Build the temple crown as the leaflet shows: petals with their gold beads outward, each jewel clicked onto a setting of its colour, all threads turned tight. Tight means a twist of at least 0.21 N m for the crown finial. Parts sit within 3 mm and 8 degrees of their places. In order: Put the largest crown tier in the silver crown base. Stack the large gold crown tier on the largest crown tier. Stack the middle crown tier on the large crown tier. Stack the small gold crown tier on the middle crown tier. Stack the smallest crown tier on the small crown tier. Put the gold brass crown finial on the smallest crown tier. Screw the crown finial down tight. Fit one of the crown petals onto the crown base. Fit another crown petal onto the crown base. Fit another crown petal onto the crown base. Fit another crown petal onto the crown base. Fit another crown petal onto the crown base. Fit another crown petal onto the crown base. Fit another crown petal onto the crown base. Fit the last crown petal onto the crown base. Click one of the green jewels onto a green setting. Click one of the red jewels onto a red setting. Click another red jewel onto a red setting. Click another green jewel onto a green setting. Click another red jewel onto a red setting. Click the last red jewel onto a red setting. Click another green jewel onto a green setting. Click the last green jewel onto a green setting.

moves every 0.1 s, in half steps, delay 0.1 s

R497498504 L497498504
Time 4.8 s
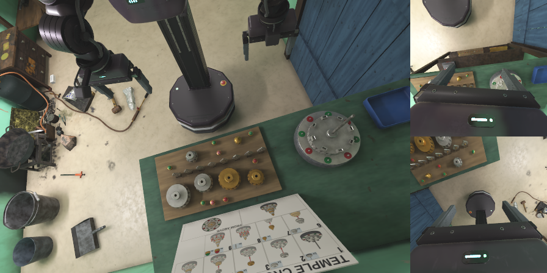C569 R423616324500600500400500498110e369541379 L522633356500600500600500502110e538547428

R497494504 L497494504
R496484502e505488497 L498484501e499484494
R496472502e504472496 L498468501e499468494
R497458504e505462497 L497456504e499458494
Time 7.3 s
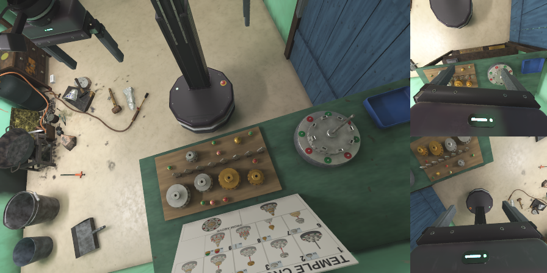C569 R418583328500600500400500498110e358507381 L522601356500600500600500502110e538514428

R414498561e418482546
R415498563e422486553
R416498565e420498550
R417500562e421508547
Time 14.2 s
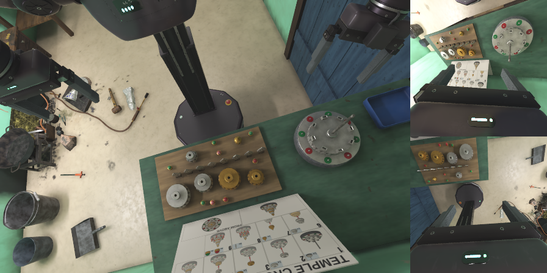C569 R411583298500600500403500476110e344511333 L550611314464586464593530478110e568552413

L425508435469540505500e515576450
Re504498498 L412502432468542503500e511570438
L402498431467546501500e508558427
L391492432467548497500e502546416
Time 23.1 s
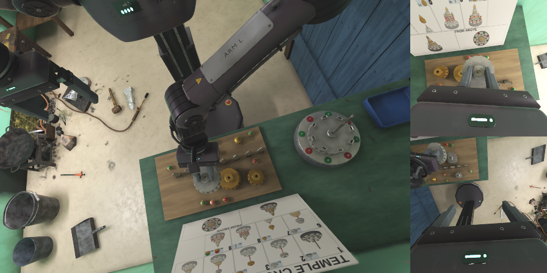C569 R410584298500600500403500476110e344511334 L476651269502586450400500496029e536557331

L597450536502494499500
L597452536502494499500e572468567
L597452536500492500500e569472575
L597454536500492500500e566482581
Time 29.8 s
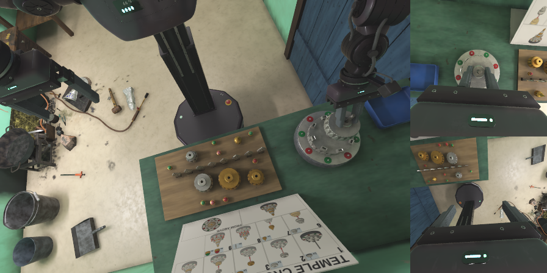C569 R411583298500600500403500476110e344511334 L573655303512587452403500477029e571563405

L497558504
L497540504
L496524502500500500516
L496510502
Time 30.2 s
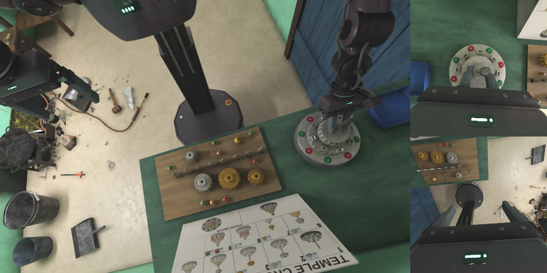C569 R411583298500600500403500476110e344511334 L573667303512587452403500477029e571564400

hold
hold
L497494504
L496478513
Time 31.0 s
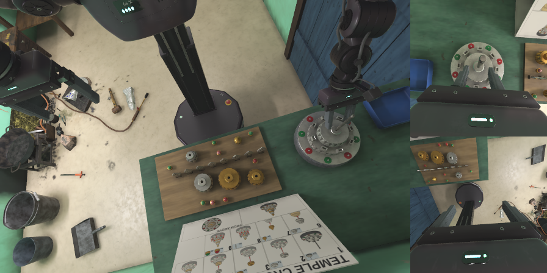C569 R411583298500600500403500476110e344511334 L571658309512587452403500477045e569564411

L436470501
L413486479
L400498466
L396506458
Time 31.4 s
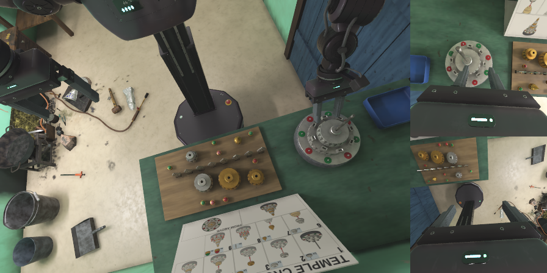C569 R411583298500600500403500476110e344511333 L556653307511587452403500477045e571564405

L397510456
L399512455
L400514452e486500375
L403516450e474502374
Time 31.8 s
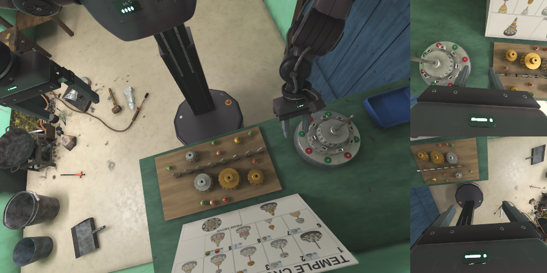C569 R411583298500600500403500476110e344511333 L534656297511587452403500477045e570563380

L403520450e464506375
L403522450
L405524449
L408528450
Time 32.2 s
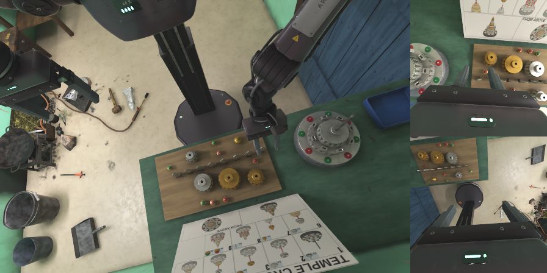C569 R410584298500600500403500476110e344511334 L513661285512587452403500477045e560567355

L408530450
L411538453
L419544456e421534432
L439548468
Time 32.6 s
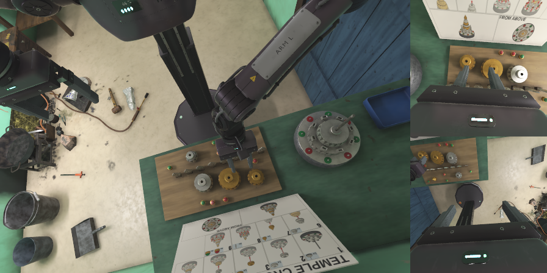C569 R410583298500600500403500476110e344511334 L494669274512587452403500477045e543574338

L464546482
L486536494
L498522501
L502508504498500501500
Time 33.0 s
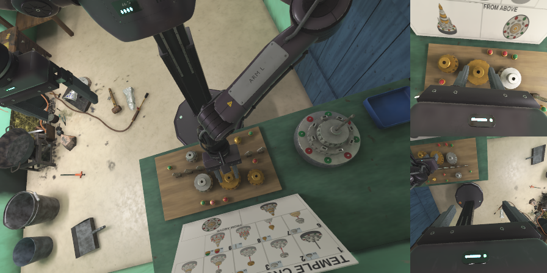C569 R410584298500600500403500476110e344511334 L486678270512587452403500477045e537579334

hold
hold
hold
hold
hold
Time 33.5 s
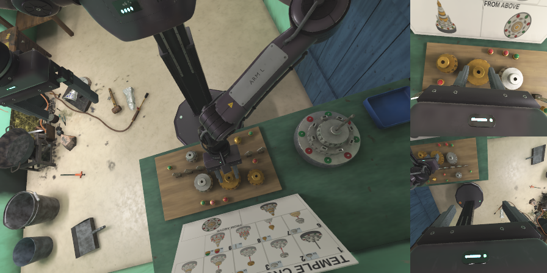C569 R410584298500600500403500476110e344511334 L486679270512587452403500477045e537579334

L504500503
L506500504
hold
hold
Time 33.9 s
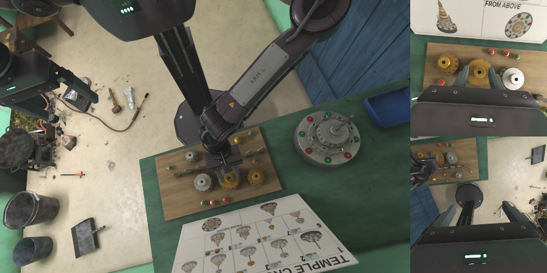C569 R410583298500600500403500476110e344511334 L487679270512587452403500477045e538579335

hold
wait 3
L496508502
L495516503
L496518504
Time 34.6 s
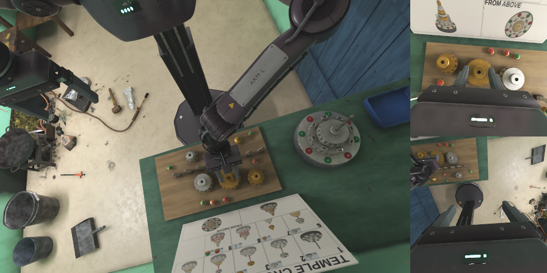C569 R410583298500600500403500476110e344511334 L486681270511587452403500477045e537580334

L499514503
hold
hold
L501498502500500500460
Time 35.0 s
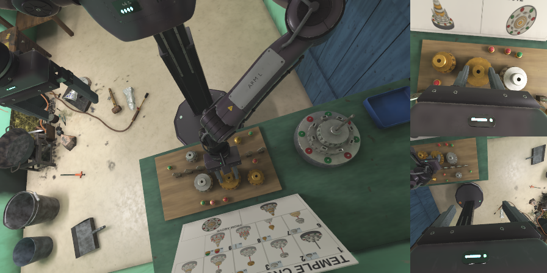C569 R410584298500600500403500476110e344511334 L486683270512587452403500477045e536581334

L501498502500500500460
L501498502500500500460
L501498502500500500460
hold
hold
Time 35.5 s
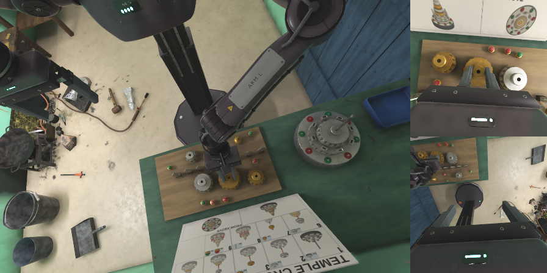C569 R410584298500600500403500476110e344511334 L486683270512587452403500477029e536581334

L502496504
L504476504
L510452506
L527432513
L545418522
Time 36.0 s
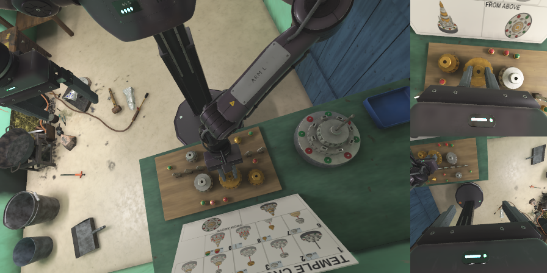C569 R410584298500600500403500476110e344511334 L489674271512587452403500477029e541577336

L556416527e557446536
L563418531
L568422533
L570424532
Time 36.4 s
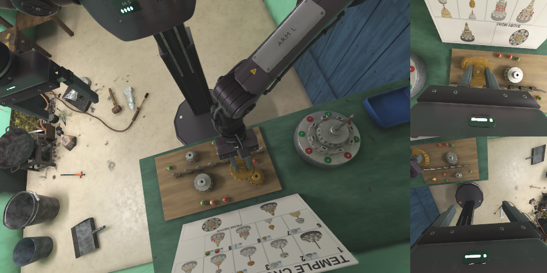C569 R410584298500600500403500476110e344511334 L502656277511587451403500477029e554566347

L573428533
L574430535
L576434535
L579436536
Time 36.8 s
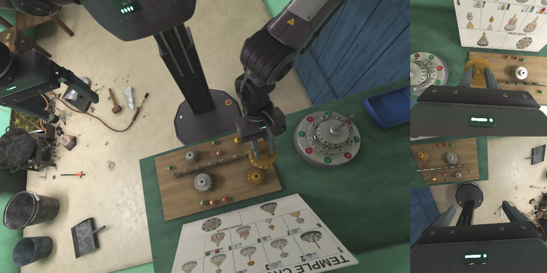C569 R410583298500600500403500476110e344511334 L518641284511587452403500477029e565559365

L581440535
L582444537
L583448536
L586452537
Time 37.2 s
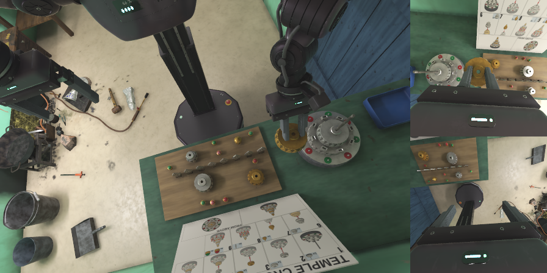C569 R411583298500600500403500476110e344511333 L537629292511587452403500477029e571558386

L588456536
L591464537
L594474535
L593486534
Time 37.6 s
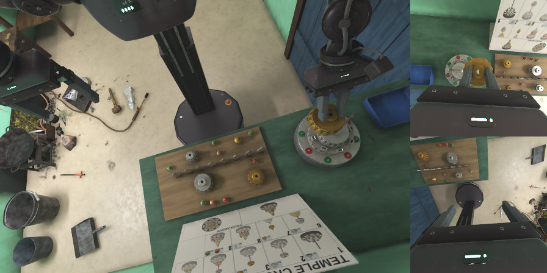C569 R411583298500600500403500476110e344511333 L557621300511587452403500477029e571560404

L586506528
L573524519
L543538510
L514544502
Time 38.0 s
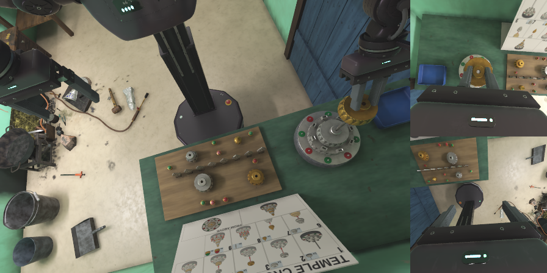C569 R411583298500600500403500476110e344511333 L573626304511587452403500477029e569562411

L500534500
L496520502
hold
L497500504
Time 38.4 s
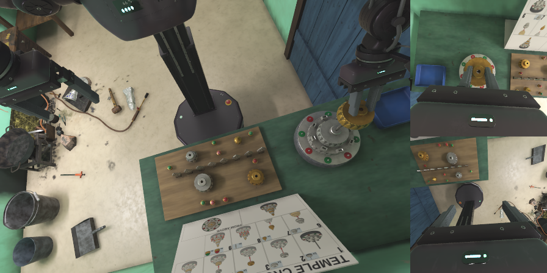C569 R411583298500600500403500476110e344511333 L573632304512587452403500477029e569562411

hold
hold
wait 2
L496496500
L494496501
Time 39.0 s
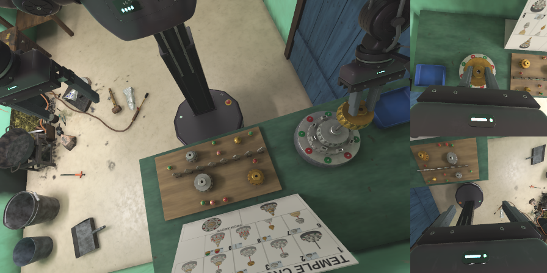C569 R411583298500600500403500476110e344511333 L573632304512587452403500477029e569562411

L494496501
hold
hold
hold
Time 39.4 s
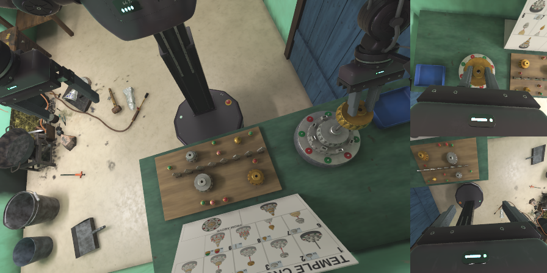C569 R411583298500600500403500476110e344511333 L573632303512587452403500477029e570562411

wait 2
L496500502
L496502500
L497508499
L498512501
L497512504
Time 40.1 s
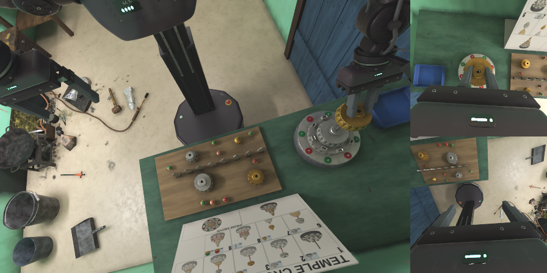C569 R411583298500600500403500476110e344511333 L573634303511587452403500477029e570562410

L497508504
L496506502
L498506501
hold
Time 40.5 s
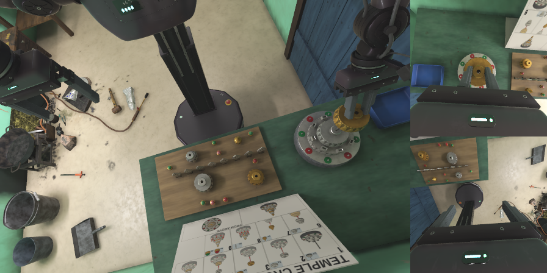C569 R411583298500600500403500476110e344511333 L573636303512587452403500477029e570562410

hold
L496498502
hold
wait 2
L497518504
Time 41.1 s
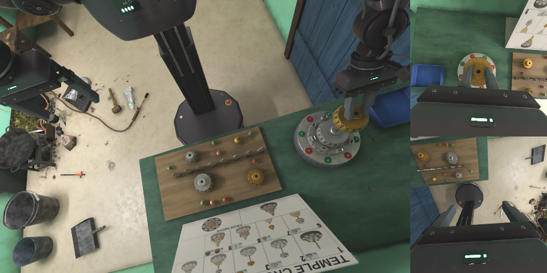C569 R411583298500600500403500476110e344511333 L573637303512587452403500477029e570562410

L497542504
L498564501
L498572501
L497572504
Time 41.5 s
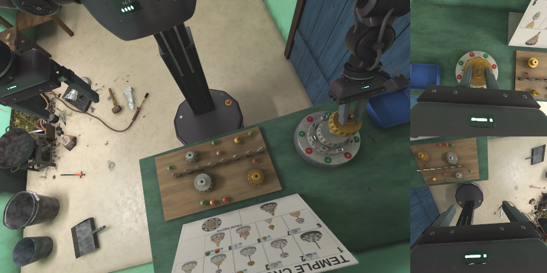C569 R411583298500600500403500476110e344511333 L573650303511587452403500477029e570563407

L497562504
L496542502
L496524502499500498516
L496508502
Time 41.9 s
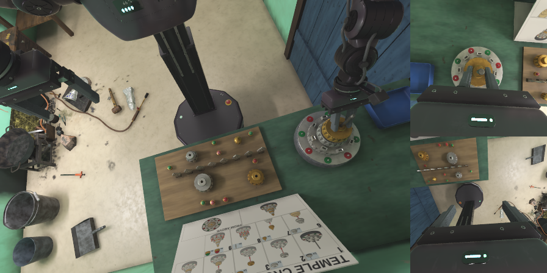C569 R411583298500600500403500476110e344511333 L573660303512587452403500476029e571564404

L497502504
hold
hold
hold
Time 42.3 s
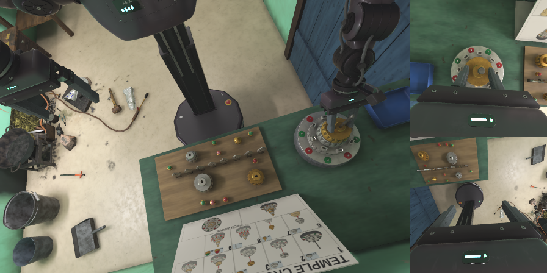C569 R411583298500600500403500476110e344511333 L573661303512587452403500476045e571564404

L496494502
L493476513
L492458524
L489446532
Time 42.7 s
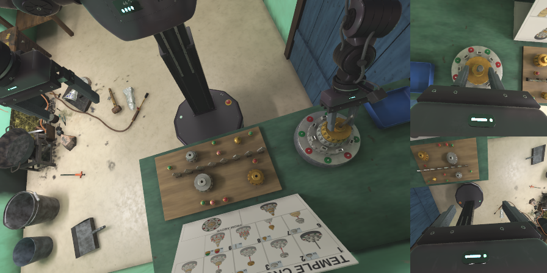C569 R411584298500600500403500476110e344511333 L572656306512587451403500476045e570564408

L481444534
L459456521
L432474503
L411490484
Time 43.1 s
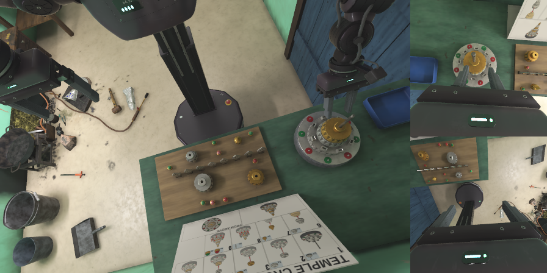C569 R411583299500600500403500476110e344511333 L564647310512586451403500476045e569563414

L398502471
L393510467
L394512464e509502399
L396514463
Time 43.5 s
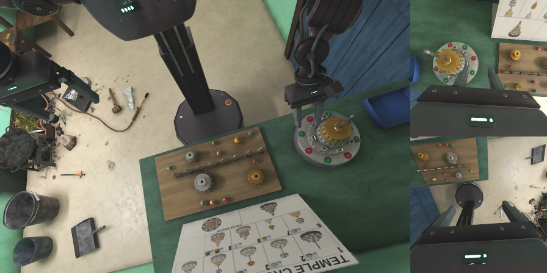C569 R411584298500600500403500476110e344511333 L541649303512587452403500476045e571564397

L398514462
L396518463
L398518458
L398520458e457516376
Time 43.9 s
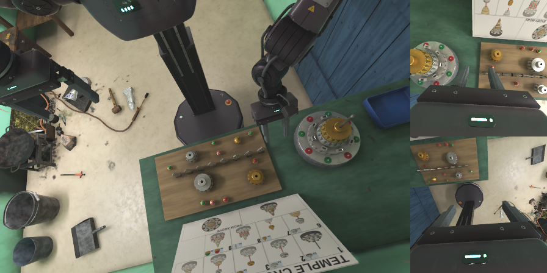C569 R411583298500600500403500476110e344511333 L519653293512587452403501476045e567566371

L401522458e445516382
L402522458e434522392
L401524458e425526401
L401526460
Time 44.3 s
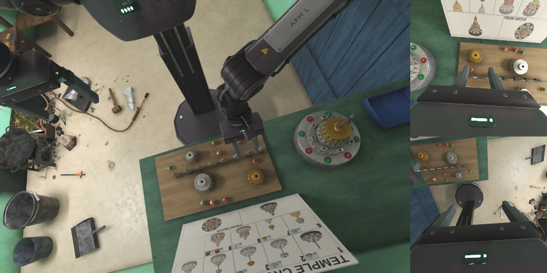C569 R410583298500600500403500476110e344511334 L497659283512587452403501476045e553571347

L403528459
L405532458
L407534458
L410540460
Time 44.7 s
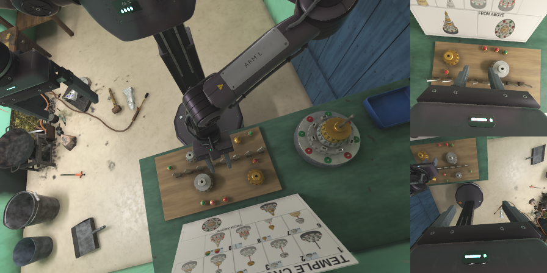C569 R410584298500600500403500476110e344511334 L476666274512587452403501476045e534578332

L417546464
L437548473
L462544483
L486534494
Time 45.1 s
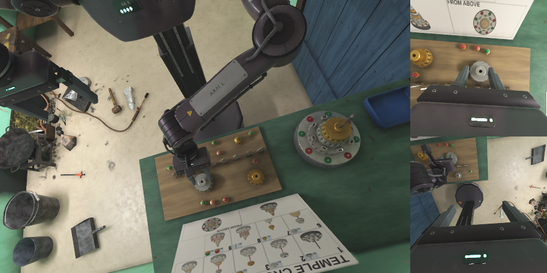C569 R410584298500600500403500476110e344511334 L462677267513587452403501476045e518585327

L500522500
hold
L504502503
hold
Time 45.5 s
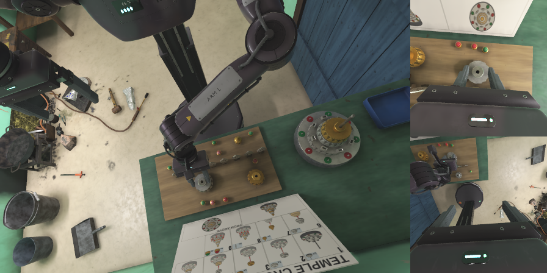C569 R410583298500600500403500476110e344511334 L462680267512587452403501476045e517587327

hold
hold
hold
L504498503
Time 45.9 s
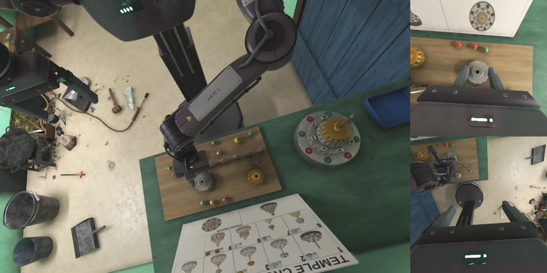C569 R410584298500600500403500476110e344511334 L461680267512587452403501477045e517587327

L506498504
hold
hold
L502498504
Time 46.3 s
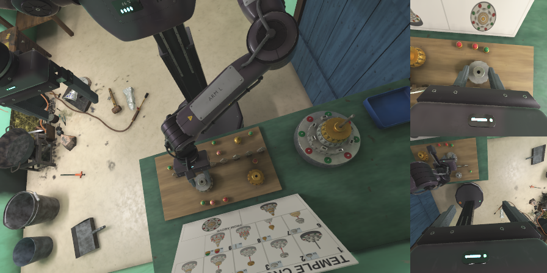C569 R410584298500600500403500476110e344511334 L462680267512587452403501477045e518587327

hold
L502500504
L502512504
L502524504
L502518504
hold
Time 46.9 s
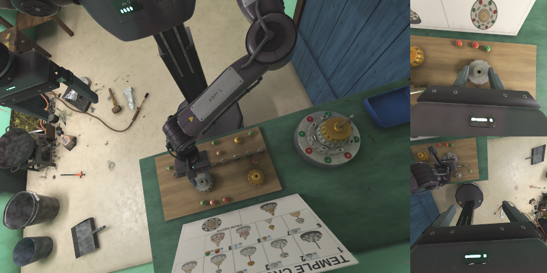C569 R410584298500600500403500476110e344511334 L462683267512587452403501476045e517588328

hold
L501498502498500501460
L501498502498500501460
L502498504500500500460
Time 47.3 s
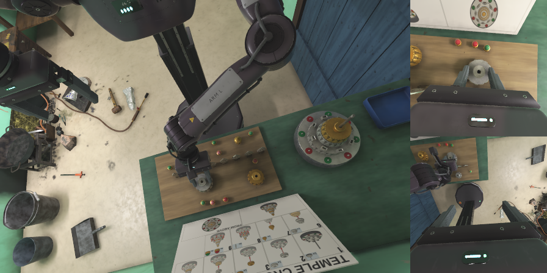C569 R410584298500600500403500476110e344511334 L462684267512586451403500477041e517588328

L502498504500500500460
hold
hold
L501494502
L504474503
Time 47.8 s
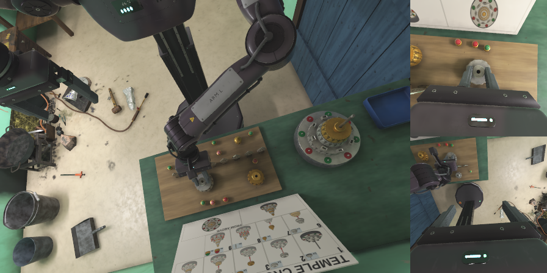C569 R410584298500600500403500476110e344511334 L462683267512586451403500477029e517588328

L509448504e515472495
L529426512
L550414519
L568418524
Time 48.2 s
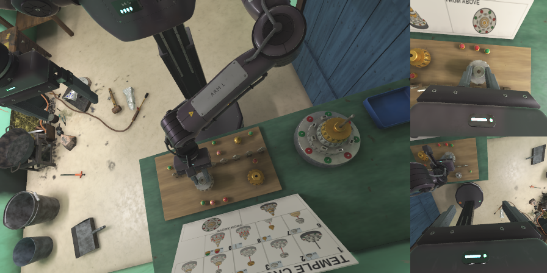C569 R410584298500600500403500476110e344511334 L466671268512586451403500477026e526581328

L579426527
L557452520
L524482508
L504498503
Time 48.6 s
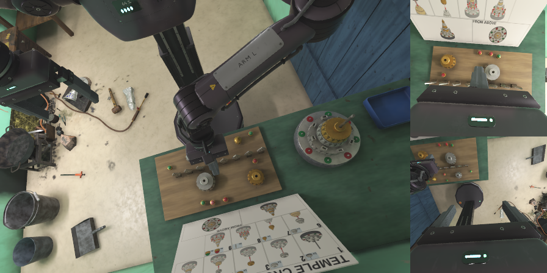C569 R411583298500600500403500476110e344511334 L479658273512586451403500477000e537575333

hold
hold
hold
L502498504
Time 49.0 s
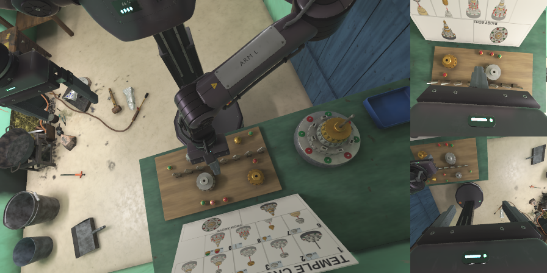C569 R410584298500600500403500476110e344511334 L479659273512586451403500477000e537575333

L494508501
L478526496
L456546489500500500540
L433560482500500500540
